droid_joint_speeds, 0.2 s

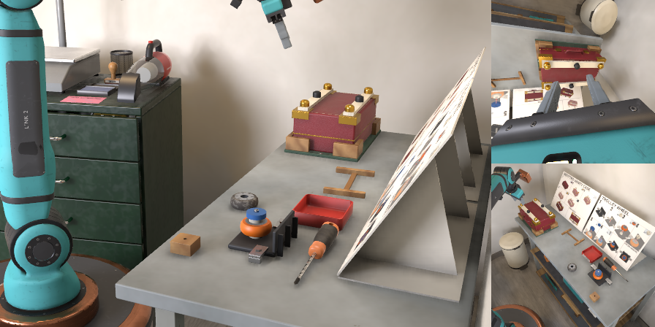R joints -70 -4 94 0 65 25, 280 610 1077, 14 39 -91, -72 67 17, 50. Camera 1404 -650 1329, -67 67 -33, 70 71 1

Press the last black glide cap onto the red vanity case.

done
